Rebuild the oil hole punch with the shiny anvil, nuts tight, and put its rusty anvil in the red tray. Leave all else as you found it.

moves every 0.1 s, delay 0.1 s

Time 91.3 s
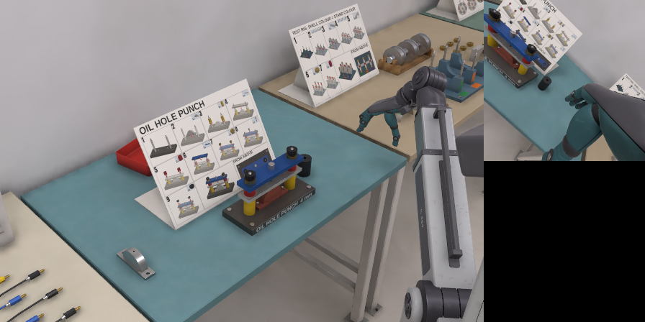C534 R603713600500600500423500563093t515490622i521603619m504605623r487605619l472601598e625675563

R499500501
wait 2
R499501500e500500499
Re500500499
Re500499499
hold
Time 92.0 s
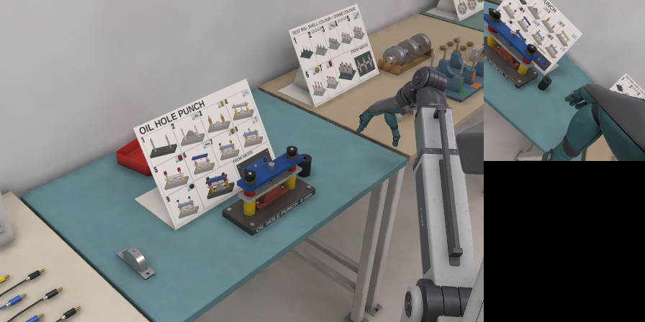C534 R603713600500600500423500563093t515490622i521603619m504605623r487605619l472601598e625675563

Re499499500
Re499499500
Re500498499
Re499498499
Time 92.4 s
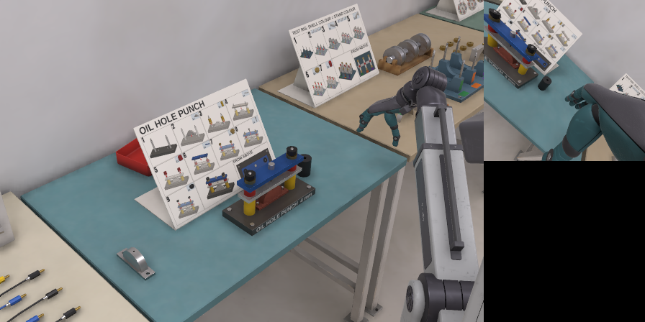C534 R603713600500600500423500563093t515490622i521603619m504605623r487605619l472601598e625674563

Re500498499
Re500497499
Re500498499
Re499497499
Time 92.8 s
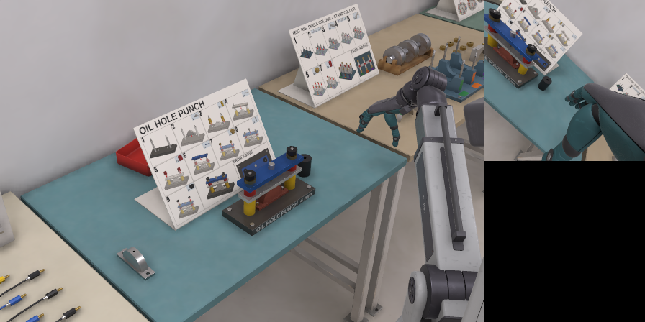C534 R603713600500600500423500563093t515490622i521603619m504605623r487605619l472601598e625673562

Re499498499
Re499497499
Re499497499
Re499496499
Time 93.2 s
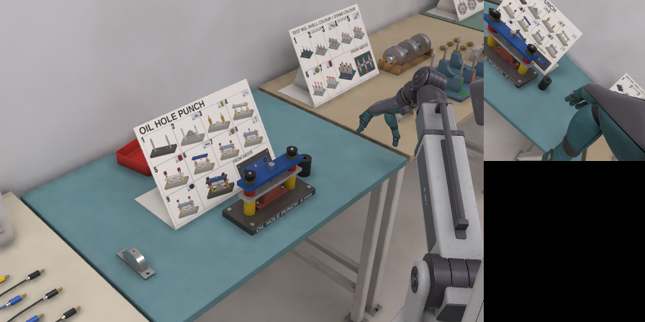C534 R603713600500600500423500563093t515490622i521603619m504605623r487605619l472601598e625672562

Re500497499
Re499496499
R499501500e500497498
Re499497498
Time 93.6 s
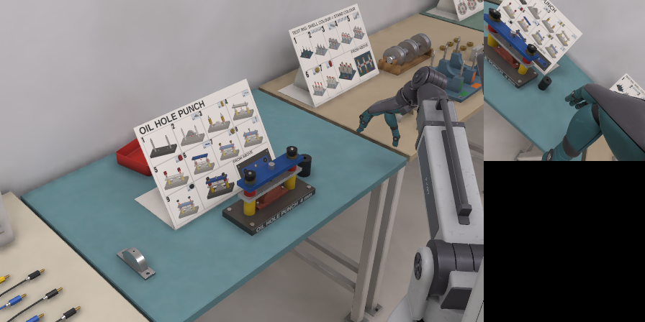C534 R603713600500600500423500563093t515490622i521603619m504605623r487605619l472601598e625670561

Re500497499
Re499495499
Re500495499
Re499495499
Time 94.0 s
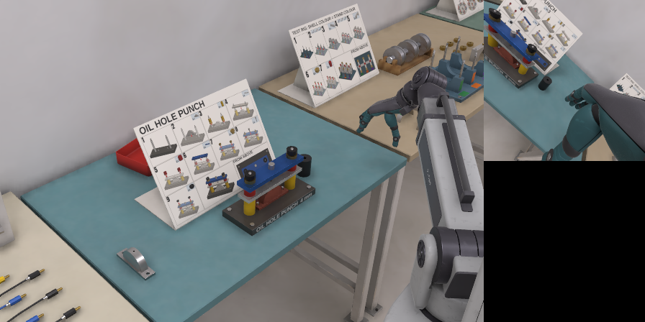C534 R603713600500600500423500563093t515490622i521603619m504605623r487605619l472601598e625669561

Re500495499
Re500495499
Re500495499
Re499495499
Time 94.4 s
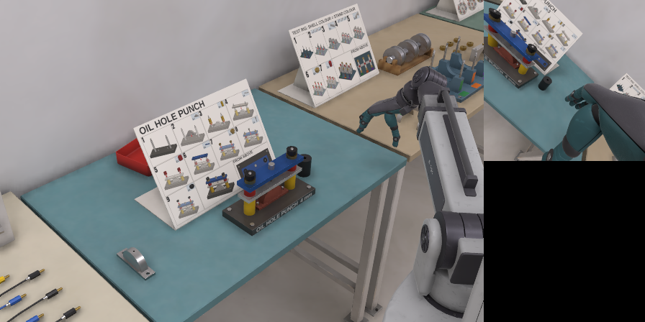C534 R603713600500600500423500563093t515490622i521603619m504605623r487605619l472601598e625667561

Re499495499
Re499495499
Re500495499
R499499500e500495499
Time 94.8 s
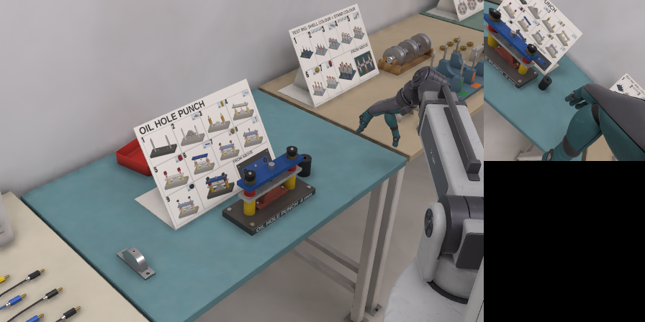C534 R603713600500600500422500563093t515490622i521603619m504605623r487605619l472601598e625665560

Re500496499
Re499496500
Re499497500
R499499501e499497500
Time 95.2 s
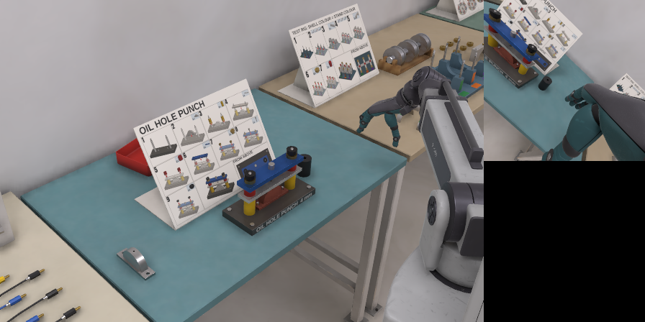C534 R603713600500600500422500563093t515490622i521603619m504605623r487605619l472601598e625664560

Re500497500
hold
Re500498500
Re500499499
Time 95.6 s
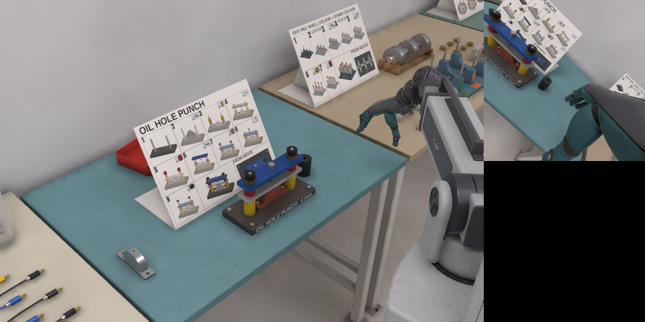C534 R603713600500600500423500563093t515490622i521603619m504605623r487605619l472601598e625663560

hold
Re500499499
hold
hold
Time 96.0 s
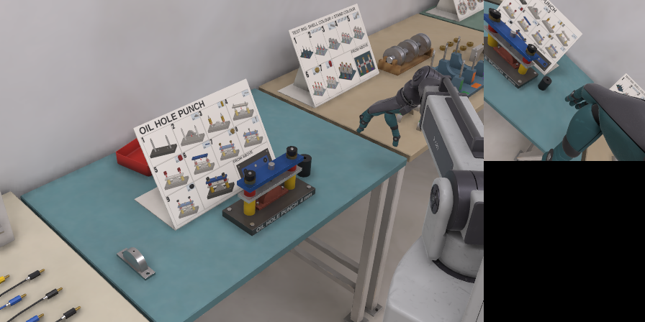C534 R603713600500600500423500563093t515490622i521603619m504605623r487605619l472601598e625662560

hold
hold
B499500500
B491500500
B480500500
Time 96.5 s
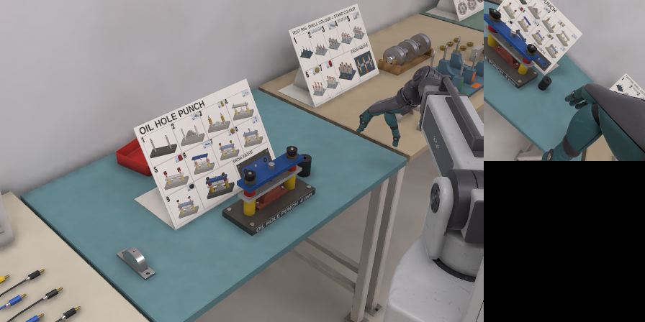C534 R603713600500600500423500563093t515490622i521603619m504605623r487605619l472601598e625662560

B475500500
B481500500
hold
hold
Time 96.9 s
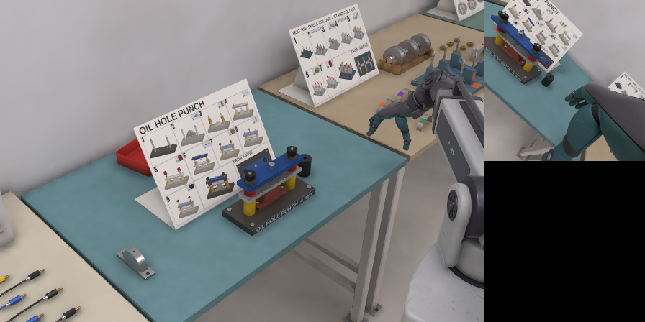C534 R611712594500600501423500563093t515490622i521603619m504605623r487605619l472601598e632662555

hold
hold
hold
R499500500
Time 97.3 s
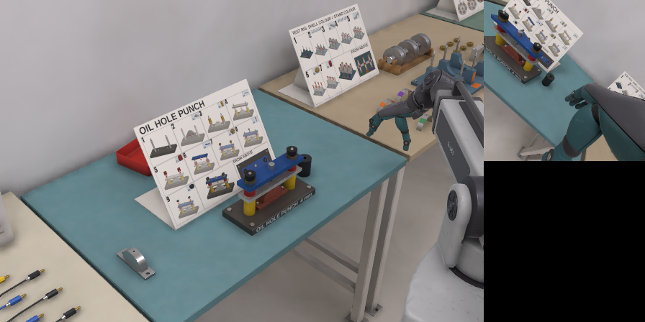C534 R610713595500600500422500563093t515490622i521603619m504605623r487605619l472601598e631662555

Ri501500500r500493502l500499501
Ri502500500m501500500r500469502l501484506
Rm502500500r502440484l505455503
Rm502500500r503438461l508440484
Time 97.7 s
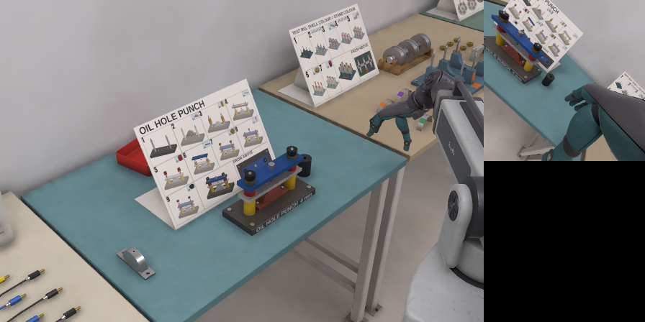C534 R610713594500600500423500563093t515490622i523603619m505605623r488584623l472591603e631662555

Ri501500500r501461458l508453470
Rr501488478
Rr501498492l502493485
Rr501499497l502498496
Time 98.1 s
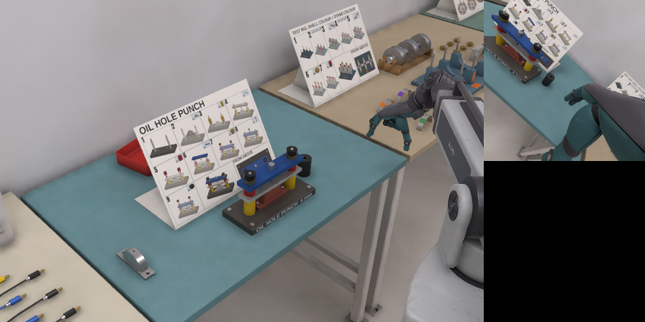C534 R610713594500600500423500563093t515490622i524603619m506605623r491532582l480534577e631662555

R497494500499503499500t500504500i500497501m500497500r501499496l502499495
R495485500497509497500t500507500i500494502m500493500
R485478497495517495500t500510500i500492503m500490500
R470477491495525495500t500510500i500492502m500489500
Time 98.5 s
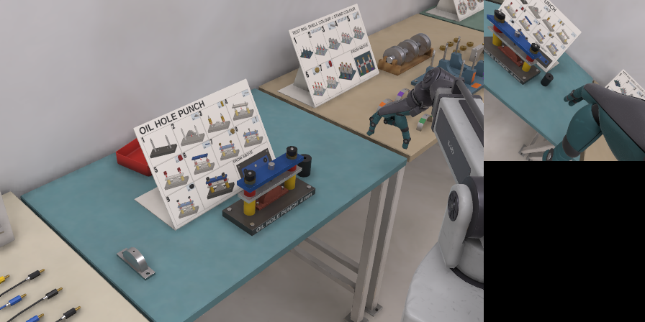C534 R609709594503600497428504570089t515496622i524599621m506600623r492531578l481533571e626657553

R457481486495529496500t500510500i500491502m500489500
R451487484494529497500t500511500i500490501m500489500
R448493484495528498500t500510500i500490501m500490500
R447498484496527498500t500507500i500490500m500490500
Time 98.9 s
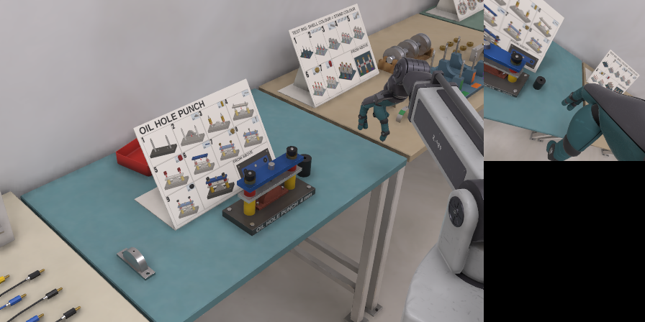C534 R594702589505599489457513590066t515507622i524589623m506588623r492531578l481533571e610651547

R447500482498526499500t500506500i500495500m500495500
R448500481500525499500t500505500i500497500m500495500
R448500481503525499500m500499500
R448500481505525498500t501509498i499491499m500491498r500500498l501499498
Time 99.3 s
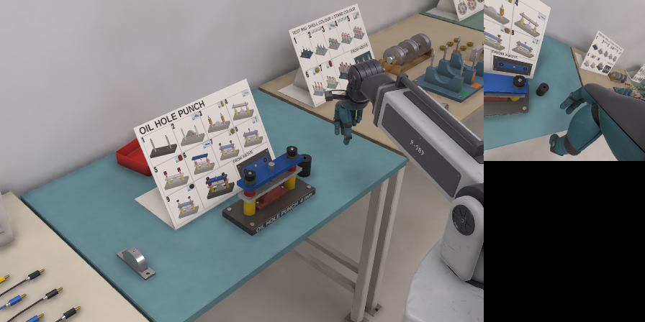C534 R573701581502599485494516599048t515516622i524580623m506578623r492531578l481533571e586650539

R447501481506526498500t500497500i500499500m500499500r499500500l501500500
R447501481506526499500t499498500i500499500
R448500482506525500500t500503500i500497500m500499500
R448500481506525500500t502526493i499486498m500487496r500499496l501499497
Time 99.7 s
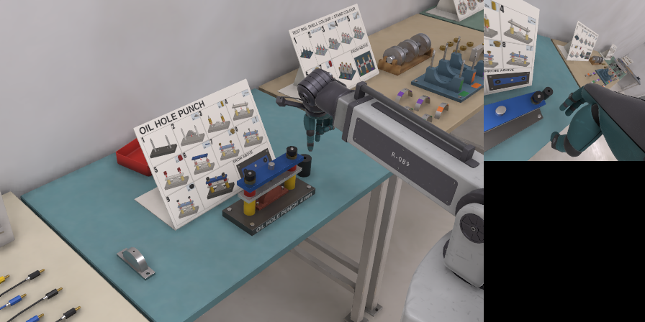C534 R551702573501600493531507595044t515517622i524576623m506575623r491531578l481532570e561652530

R447501481505525499500t500501500i500499500m501500500r501500500l501500500
R448501482502525499500i501505500m500506501r500500501
R449501483500525500500t499487503i501508501m500508502
R450501484499525500500
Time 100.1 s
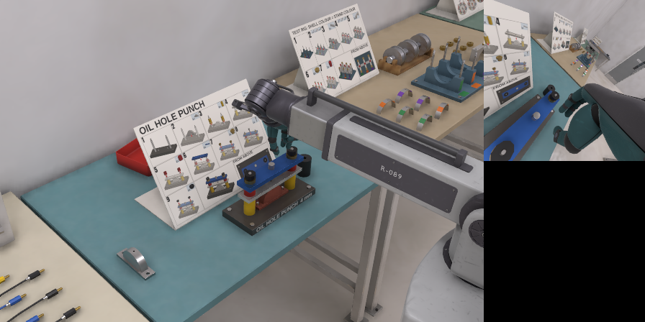C534 R527701564500600501566499575037t515522621i524574623m506575622r491531578l482532570e527653525

R459504487499520500500
R473509492499513500500
R486510496499507501500
hold
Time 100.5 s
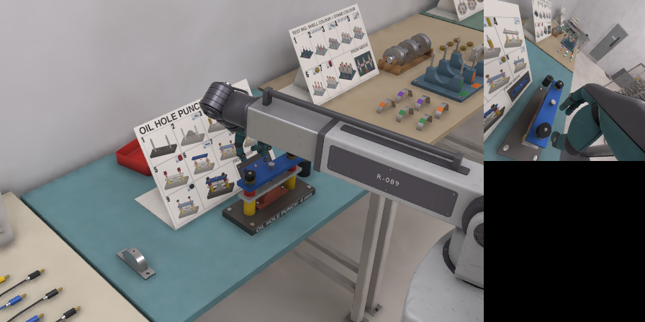C534 R512703559501600501582499557042t515519622i524576623m506576623r491531578l482532570e512655525

hold
hold
hold
hold
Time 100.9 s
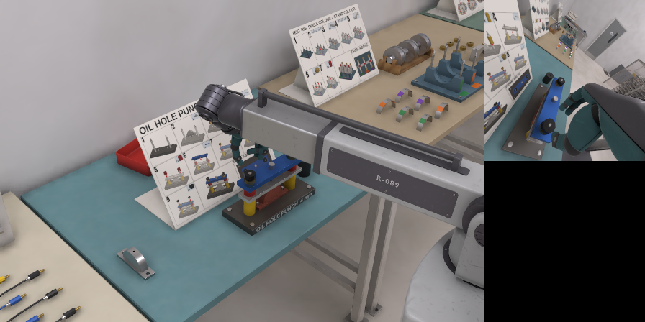C534 R511704558500600500583500555042t515519622i524576623m506576623r491531578l482532570e511656526

R500500503
hold
hold
hold
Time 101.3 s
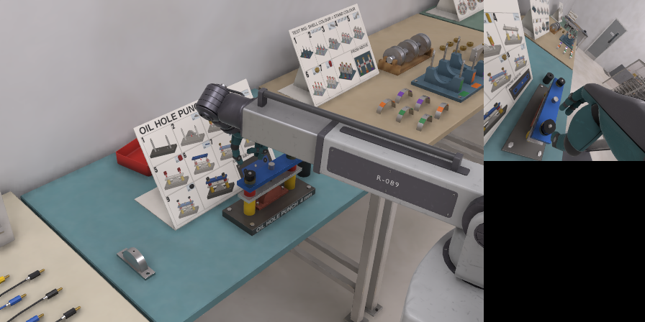C534 R511704559500600500583500555042t515519622i524576623m506576623r491531578l482532570e511655526

R501510501500504500500
R502520502500508500500
R501524502500508500500
R501522501500506500500
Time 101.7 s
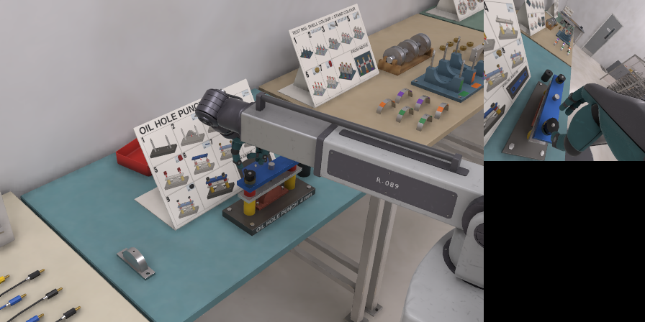C534 R512710559500600500587500549042t515519622i524576623m506576623r491531578l482532570e510659527

R501520501
R500517501
R500510501
hold
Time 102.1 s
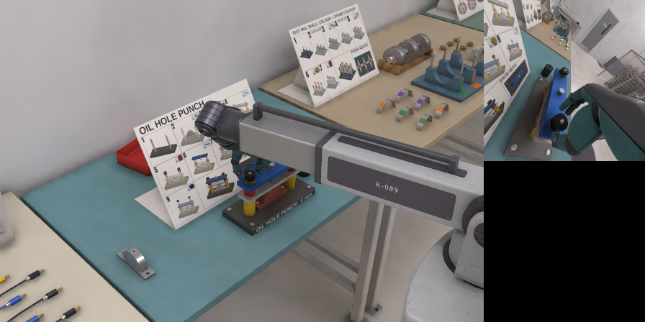C534 R512718559500600500589500546042t515519622i524576623m506576623r491531578l482532570e509666529

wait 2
Rt500505500i500495500m500497500
R499499501500499500500t500506500i500494500m500495500
Rt500506500i500494500m500495500
R499499500500499500500t500505500i500494500m500495500
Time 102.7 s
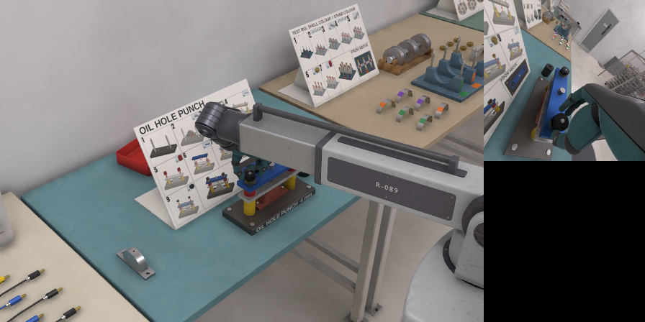C534 R511718559500600500588500547033t515524622i524571623m506572623r491531578l482532570e509667528

R500500500499499500500t500504500i500494500m500495500
R500500501499498500500t500504500i500494500m500495500
Rt500501500i499497500m500499500
R500500501500499500500t501516494i498491498m500493497r500500497l501500499
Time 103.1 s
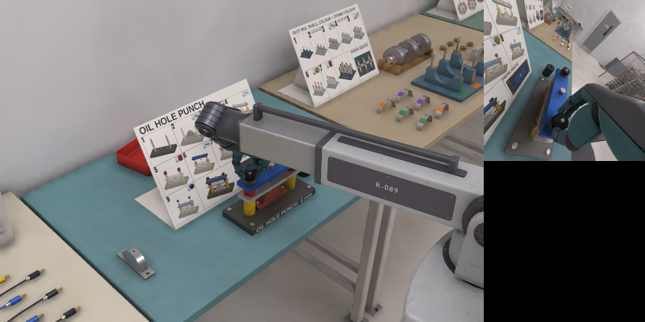C534 R511717559500600500587500549026t515527623i524566623m506568623r491531578l482532570e509666528

R500500500500499500500t503531486i497483495m499485493r501499496l501499496
R500500500500498500500t505539479i497477493m499480491r501499496l502499496
Rt505538480r500499496l502500496
R500499501500499500500t505538480i496477493m499480491r500499496l502500496
